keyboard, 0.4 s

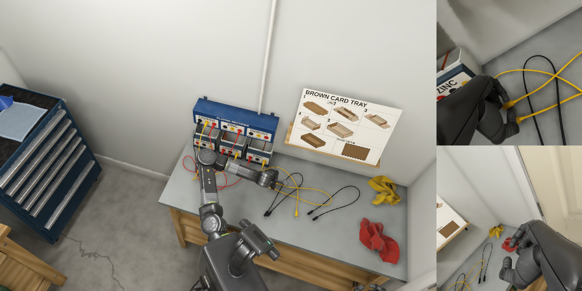R 517 1231 280, -9 42 90, 99 1 10, 9, tips 17 29 106, 18 64 108, 6 43 74, -10 40 66, -22 39 59. L 302 1571 884, 19 98 -8, -35 0 -94, 9, tips 17 -30 107, 18 -64 108, 7 -44 74, -10 -41 66, -21 -39 59. Base. Camera 1602, -1 81 59, 100 1 0

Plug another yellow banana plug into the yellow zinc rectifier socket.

L> w1
